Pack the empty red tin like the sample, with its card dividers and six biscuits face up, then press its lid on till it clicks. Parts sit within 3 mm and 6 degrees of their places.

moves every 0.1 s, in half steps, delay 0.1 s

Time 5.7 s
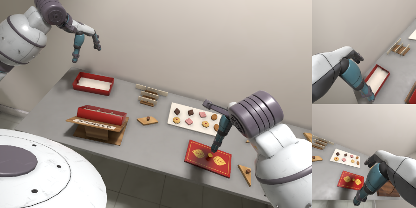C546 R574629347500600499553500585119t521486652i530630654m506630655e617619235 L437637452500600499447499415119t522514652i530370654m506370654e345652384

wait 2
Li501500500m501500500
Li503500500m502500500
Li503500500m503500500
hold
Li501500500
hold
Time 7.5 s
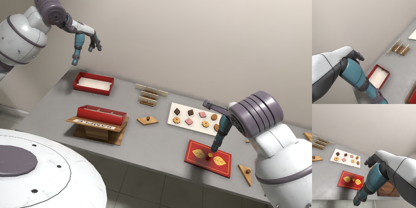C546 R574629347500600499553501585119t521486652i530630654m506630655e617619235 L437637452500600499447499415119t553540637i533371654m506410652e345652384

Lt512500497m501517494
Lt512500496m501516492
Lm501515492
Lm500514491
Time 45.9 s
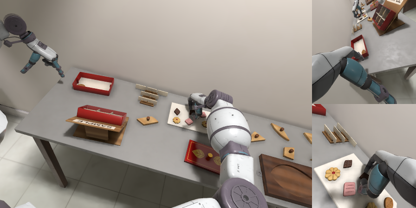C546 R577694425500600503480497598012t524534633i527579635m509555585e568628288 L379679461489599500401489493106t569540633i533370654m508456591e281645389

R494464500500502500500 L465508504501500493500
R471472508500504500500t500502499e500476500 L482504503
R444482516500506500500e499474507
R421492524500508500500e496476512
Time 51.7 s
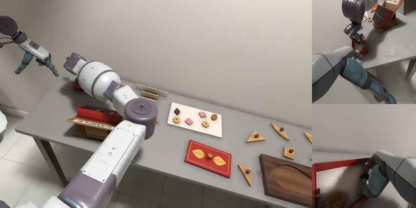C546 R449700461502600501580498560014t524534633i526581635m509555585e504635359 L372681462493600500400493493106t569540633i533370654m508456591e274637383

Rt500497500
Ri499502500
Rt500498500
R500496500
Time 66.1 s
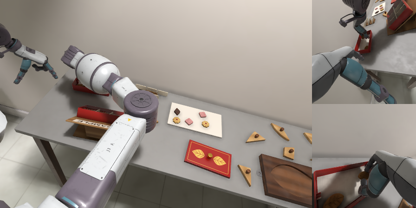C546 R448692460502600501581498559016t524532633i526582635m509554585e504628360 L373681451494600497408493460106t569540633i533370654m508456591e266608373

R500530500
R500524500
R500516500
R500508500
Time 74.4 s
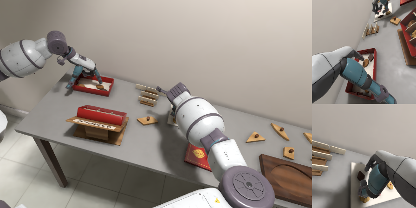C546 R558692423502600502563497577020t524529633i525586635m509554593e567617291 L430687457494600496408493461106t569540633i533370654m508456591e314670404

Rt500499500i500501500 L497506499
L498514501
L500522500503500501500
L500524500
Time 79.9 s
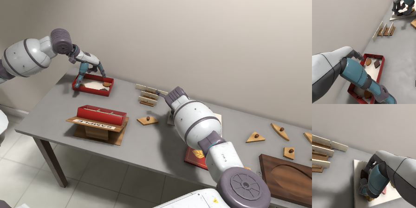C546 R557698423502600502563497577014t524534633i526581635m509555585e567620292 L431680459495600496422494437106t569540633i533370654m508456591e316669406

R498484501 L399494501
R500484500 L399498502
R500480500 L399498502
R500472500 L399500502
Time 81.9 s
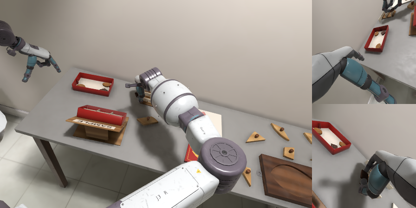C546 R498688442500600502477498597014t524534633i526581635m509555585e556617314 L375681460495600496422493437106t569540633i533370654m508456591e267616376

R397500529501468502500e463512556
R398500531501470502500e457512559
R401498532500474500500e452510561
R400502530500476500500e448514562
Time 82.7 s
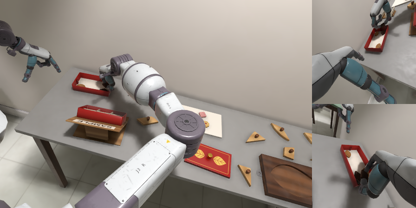C546 R456688454498600501442498582014t524534633i526581635m509555585e537622337 L375681460495600496422493437106t569540633i533370654m508456591e267616376

R407504527502484499500e437512552
R417500525501486502500e445510540
R430502520501490502500e450510536
R449500517501492502500e462506524
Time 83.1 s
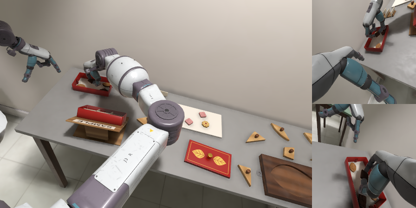C546 R435688461498600501433498574014t524534633i526581635m509555585e520625350 L375681460495600496422493437106t569540633i533370654m508456591e267616376

R463500511500494500500e471506518 L500500500
R483500505
R496500502502500499500
hold
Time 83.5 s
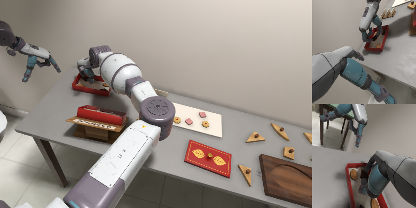C546 R430688462498600501431498572014t524534633i526581635m509555585e516625353 L375681460495600496422494437106t569540633i533370654m508456591e267616376

R500500500
R500502500
R502510499
R506518498
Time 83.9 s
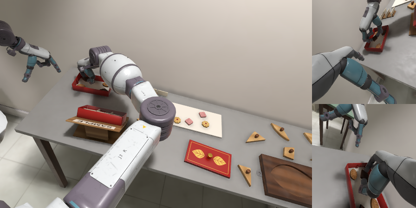C546 R431689462498600502431498572014t524534633i526581635m509555585e517626353 L375681460495600496422494437106t569540633i533370654m508456591e267616376

R506528498
R502532499
R500532500
R500532500e499514498
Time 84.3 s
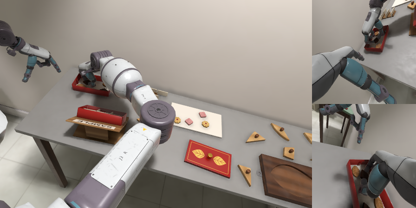C546 R431695462498600502431497572014t524534633i526581635m509555585e517629352 L375681460495600496422494437106t569540633i533370654m508456591e267616376

R500528500e499510498
R500518500e498508501
R500508500e500504500
Re500502500
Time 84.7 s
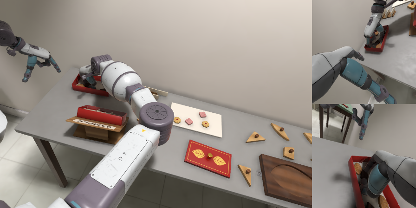C546 R431700462498600502431497572014t524534633i526581635m509555585e517632352 L375681460495600496422494437106t569540633i533370654m508456591e267616376

R500500500
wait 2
Ri500499500
Rt500499500i500501500
hold
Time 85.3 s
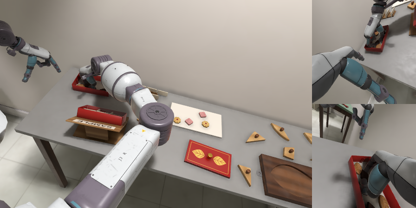C546 R431700462498600502431497572014t524534633i526581635m509555585e517632352 L375681460495600496422494437106t569540633i533370654m508456591e267616376

Rt500498500i500501500
Ri500501500
Rt500497500i500502500
Rt500499500i500503500m500500502
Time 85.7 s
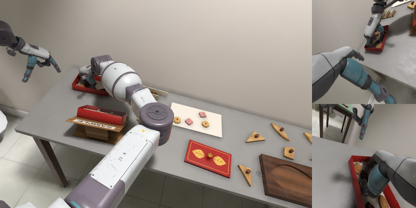C546 R431700462498600502431497572017t524532633i526583635m509555585e517632352 L375681460495600496422494437106t569540633i533370654m508456591e267616376

Rm500500505
R500498500m500500506
R500496500m500500505
R500482500
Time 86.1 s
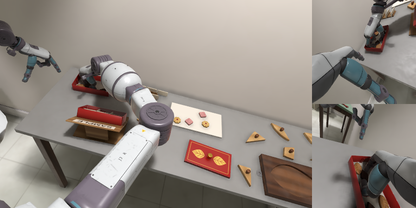C546 R431700462498600502431497572019t524531633i526585635m509554590e517632352 L375681460495600496422494437106t569540633i533370654m508456591e267616376

R500464500m500500502
R500438500e506464498
R508426493500498500500e513456495
R535448470499498498500e540466475
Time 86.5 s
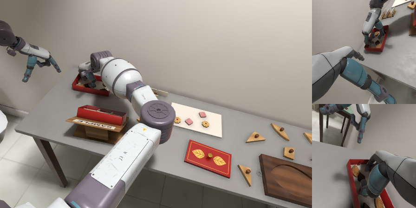C546 R431690462498600502431497572019t524531633i526585635m509554593e518625352 L375681460495600496422494437106t569540633i533370654m508456591e267616376

R566482445497498497500e564482456
R582498432494496496500e577490440 L502498499501500502500
R585502428494496496500e574494439 L502500499
R584502431494498496500e571494436
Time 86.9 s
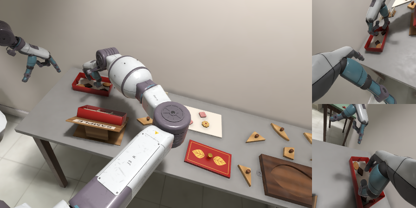C546 R445685450500600500429500570019t524531633i526585635m509554593e533622341 L375681460495600496422493437106t569540633i533370654m508456591e267616376

R582502432494498496500e567496436
R585504433494496496500e563498433
R588504436495496498500e559500433
R590502439495496498500e555500430
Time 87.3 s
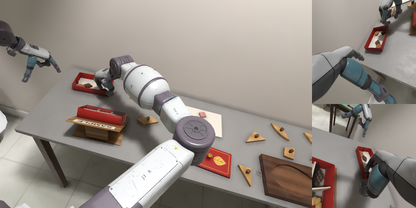C546 R463685435503600498428504569019t524531633i526585635m509554593e548621326 L375681460495600496422494437106t569540633i533370654m508456591e267616376

R592504441e553502429
R594506444497498497500e548504428
R597506447497496497500e543508431
R597504452e537508433
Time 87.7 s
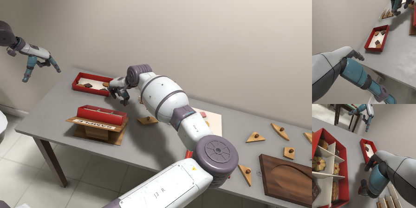C546 R481686424505600497426506568019t524531633i526585635m509554593e556621314 L375681460495600496422493437106t569540633i533370654m508456591e267616376

R599506457496498500500e534510434
R601506461497496499500e530510436
R602506465e527510439
R604506470498498501500e522510448
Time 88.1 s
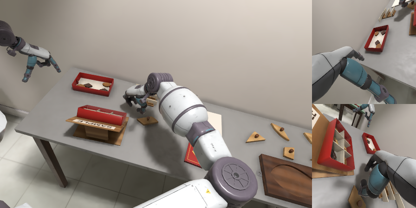C546 R502686414505600496425507565019t524531633i526585635m509554593e564624299 L375681460495600496422493437106t569540633i533370654m508456591e267616376

R604506475499496503500e518512449
R606506480501496502500e513512462
R606508485e509510470 L502500499
R605510487500498500500e507512475 L512504493
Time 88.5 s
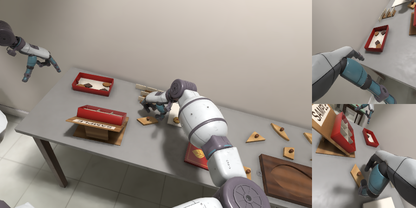C546 R525687408504600496423505563019t524531633i526585635m509554593e568626288 L375681460495600496422493437106t569540633i533370654m508456591e267616376

R607508491501496502500e504512483 L528504484
R609508496501496502500e501512491 L549504471
R608510499503498501500e500510504 L564502461
R607512502503498501500e497512508 L573498446
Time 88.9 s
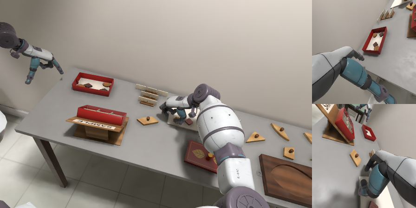C546 R549689406502600498421503561019t524531633i526585635m509554593e569629284 L381681456495600496422493437106t569540633i533370654m508456591e269625378

R607510504502498504500e493510525 L575490441
R604508505502498504500e490508532 L580498463
R597510505503498501500e488510539 L585512491
R592512508502498499500e484506541 L580522521
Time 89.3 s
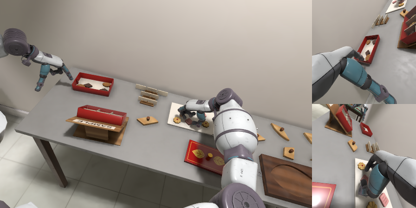C546 R575691406499600500420499560019t524531633i526585635m509554593e567632290 L400681445495600497422494437106t569540633i533370654m508456591e283654388

R585510508502496499500e480502551 L568526539
R569506504500498500500 L548524539
R546502503500500500500 L529518529
R524500501 L513508516
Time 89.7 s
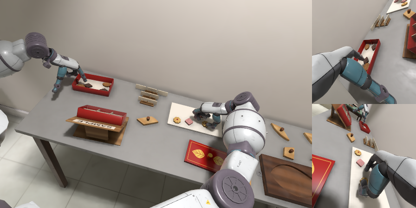C546 R592693408497600501419496558019t524531633i526585635m509554593e563633300 L413686453494600496422493437106t569540633i533370654m508456591e297665396

L504502505
L500500500
hold
Rt500499500i499501500
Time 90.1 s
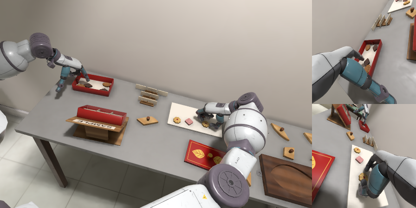C546 R593693408497600502419497558019t524531633i526585635m509554593e563633301 L414687454494600496422493437106t569540633i533370654m508456591e298666396

Rt500496500i499504500 L502506499
Rt500493500i499507499 L503514497
Rt500495500 L502520495499500498500
Rt500497500i500503500 L502524495
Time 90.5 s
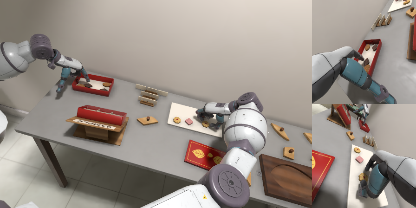C546 R593693408498600501419497558026t524526633i525590635m509554593e563633301 L415689454494600496422493437106t569540633i533370654m508456591e297667395

L503522497
L501516497
L497508503500502500500
L493504509500504500500
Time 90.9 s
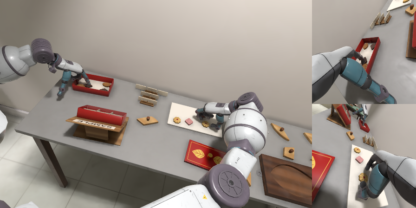C546 R593693408498600501419497558029t524524633i525592635m509554593e563633301 L415693453495600496422494437106t569540633i533370654m508456591e297668394

L488504518498506501500
L482504525499508503500
L478504531501510502500
L475502534500512500500
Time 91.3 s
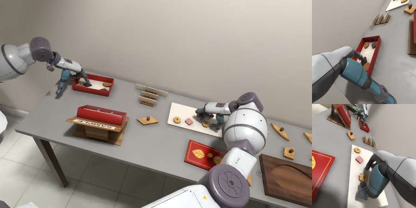C546 R593693408498600502419497558029t524524633i525592635m509554593e563633301 L412693457495600497419494442107t569540633i534370653m508456591e296667394

L477502533498510501500
L480504530499508503500
R505506502 L486504523501508502500
R510512503 L489502515
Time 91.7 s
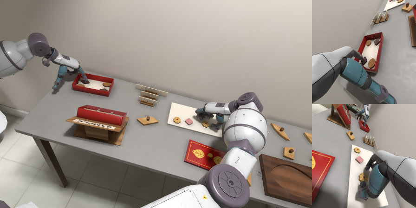C546 R593693408498600502419497558029t524524633i525592635m509554593e563633301 L408693463495600497415494448107t569540633i534369653m508456591e295666394

R508518503500502500500 L493502509499502503500
R503520503
R501518502 L500496500
R499512503 L500492500
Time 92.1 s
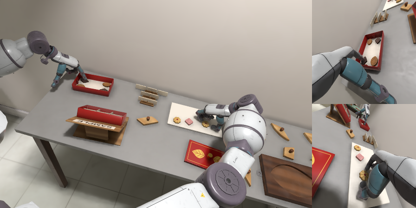C546 R595697408498600502420497559029t524524633i525592635m509554593e562635303 L406693465495600497414494450107t569540633i534369653m508456591e295665394

R499506503 L500492500
R500506500
hold
hold
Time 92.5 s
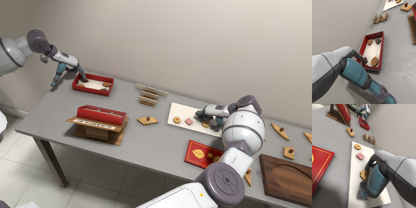C546 R595698408498600502419497559028t524524633i525592635m509554593e561636303 L406691465494600497414493450106t569540633i533370654m508456591e296665395

R500504500t500502500i500497500
Rt500504500i500495500
R500502500t500505500
Rt500505500i500495500
Ri500495500
Rt500499500i500499500
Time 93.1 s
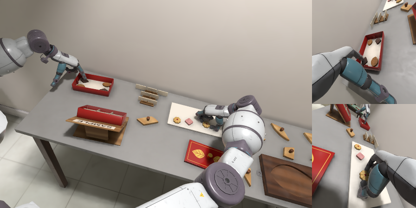C546 R595698408498600502419497559021t524529633i525586635m509554593e561636303 L406691465494600497414493450106t569540633i533370654m508456591e296665395

Rt500500499i500499499m500500497
Rm500499496
Rt500503500i500498500
Rm500500496
hold
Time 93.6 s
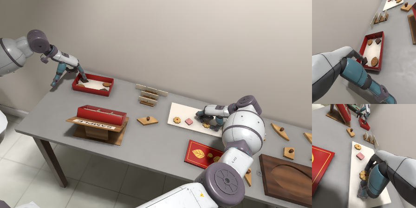C546 R595698408498600502419497559021t524528633i525586635m509554589e561636303 L406691465494600497414493450106t569540633i533370654m508456591e296665395

hold
Rm500500498 L500488500
L497476499
R500500500 L485466491
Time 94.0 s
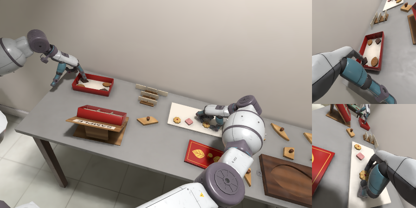C546 R595698408498600502419497559021t524529633i525586635m509554586e562636303 L406690465494600497414493450106t569540633i533370654m508456591e296665395

R500498500 L468464481
R500496500 L441474468e429442464
R500494500 L426488457
R498490501 L429492460
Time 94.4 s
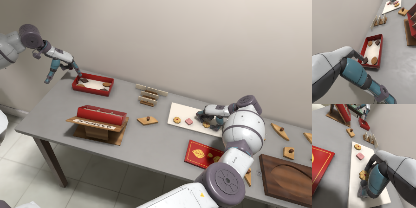C546 R595698408498600502419497559021t524529633i525586635m509554585e562635303 L399684461494600497414493450106t569540633i533370654m508456591e288657392

R500490500 L445494466
R500494500 L452496472
R500494500 L457498474
R500488500e500498500 L462496475e464342465
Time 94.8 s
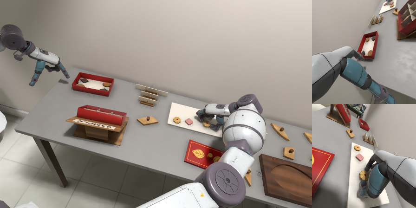C546 R595696408498600502419497559021t524529633i525586635m509554585e562635302 L385682453494600497414493450106t569540633i533370654m508456591e269629379

R502486499e500490500 L464496476e480352467
R500484500e502488499 L464496480e486386467
R498474501 L467498483e492416469
R489468505 L473498487e494442474
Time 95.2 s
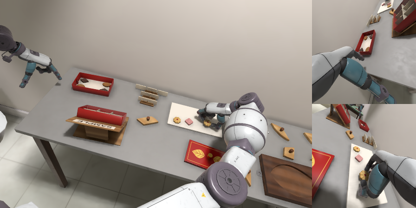C546 R595692408498600502419497559021t524529633i525586635m509554585e562632302 L377681448494600497414493450106t569540633i533370654m508456591e266602372

R466472512499496498500 L484500492
R439482521500494500500
R421494528500492500500e503498497
R410500533500492500500e500498500
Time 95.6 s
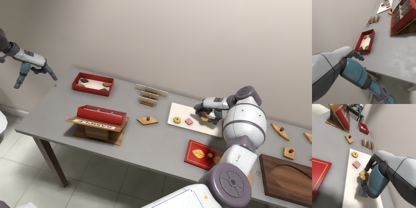C546 R585687411498600501418498557021t524529633i525586635m509554585e563631300 L374681446494600497414493450106t569540633i533370654m508456591e266599370

R401500534500492500500e498502505
R401502532501492502500e496504510
R401502534501492502500e493504514
R403500533501492502500e491502521
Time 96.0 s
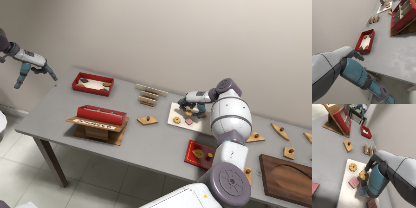C546 R564688419499600501414498551021t524529633i525586635m509554585e562631302 L374681446494600497414493450106t569540633i533370654m508456591e266599370

R401500534501490502500
R401500534501490502500
R401502534500492500500e482502531
R401500534500492500500e481498532
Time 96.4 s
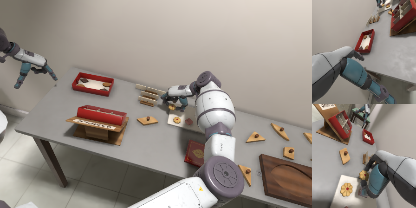C546 R543688426498600501411498545021t524529633i525586635m509554585e559632309 L374681446494600497414493450106t569540633i533370654m508456591e266599370

R403498533501492502500e478500537
R403500533501492502500e475502540
R401502534500492500500e472502542
R401502532500490500500e469502545
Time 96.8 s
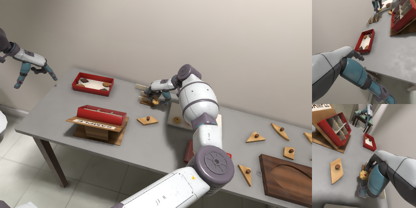C546 R521688434498600501408498540021t524529633i525586635m509554585e553632318 L374681446494600497414493450106t569540633i533370654m508456591e266599370

R401500532501490502500e466500549
R401500534501492502500e463502547
R401500534500492500500e459504547
R403502533500492500500e456502551
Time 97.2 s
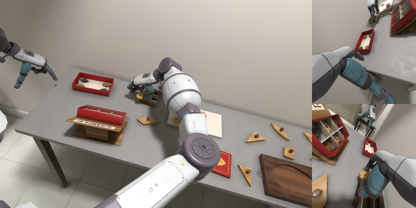C546 R502688440498600500406498534021t524529633i525586635m509554585e547632326 L374681446494600497414493450106t569540633i533370654m508456591e266599370

R403500533501492502500e454498551
R401500534501492502500
R401502534502490499500
R401504534502490499500e440502553
